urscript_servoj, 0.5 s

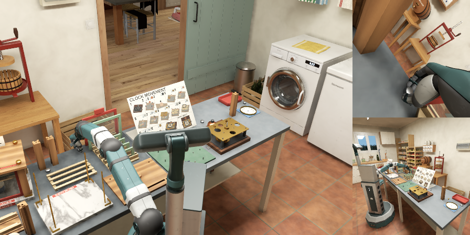R joints 47 56 54 32 -15, 585 -554 19, -9 -13 -99, 82 -57 0, 19, tips 15 29 124, 21 62 125, 4 63 125. Torso joints 471. Base. Camera -141 862 1186, 10 -84 -53, -99 -14 3
servoj([0.8199, 0.9809, 0.9379, 0.5628, -0.2620])
rq_move(206)
set_thumb([0.015, 0.029, 0.124])
set_index([0.021, 0.062, 0.125])
set_middle([0.004, 0.063, 0.125])
set_torso([0.471])
set_base([0.000, 0.000, 0.0000])

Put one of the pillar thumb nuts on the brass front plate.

servoj([0.8190, 0.9642, 0.9533, 0.5642, -0.2611])
rq_move(245)
set_thumb([0.015, 0.035, 0.123])
set_index([0.021, 0.059, 0.124])
set_middle([0.004, 0.061, 0.125])
set_base([0.000, 0.000, -0.0003])
